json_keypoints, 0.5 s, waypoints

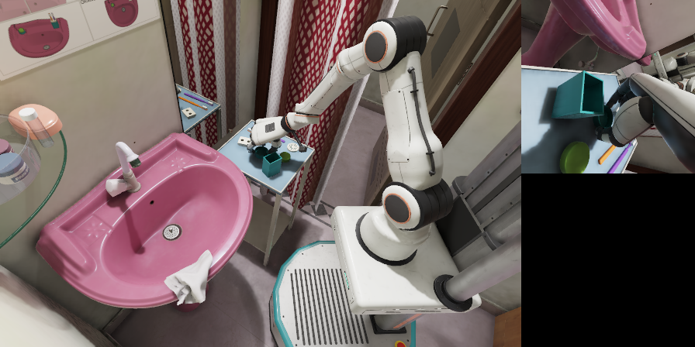R 382 -486 718, 3 -35 -94, 100 6 1, 33, tips 22 28 177, 21 104 178, 9 61 95, -14 58 85, -30 58 76. Base. Camera 478 379 1572, -8 -65 -75, -100 4 7
{"arm": {"points": [378.8, -445.0, 830.4, 355.4, -487.9, 717.6, 408.6, -484.9, 718.0], "thumb": [21.8, 27.9, 176.5], "index": [21.1, 103.5, 177.9], "middle": [9.0, 61.4, 95.1], "ring": [-13.7, 57.7, 84.6], "little": [-30.3, 57.5, 76.3]}, "base": [0.0, 0.0, 0.000]}

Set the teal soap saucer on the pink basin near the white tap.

{"arm": {"points": [383.3, -434.9, 881.9, 367.1, -477.4, 769.2, 405.9, -475.2, 769.5], "thumb": [22.4, 38.4, 174.9], "index": [22.4, 91.4, 175.8], "middle": [9.1, 62.4, 89.2], "ring": [-14.9, 60.2, 80.0], "little": [-30.3, 58.8, 72.2]}}
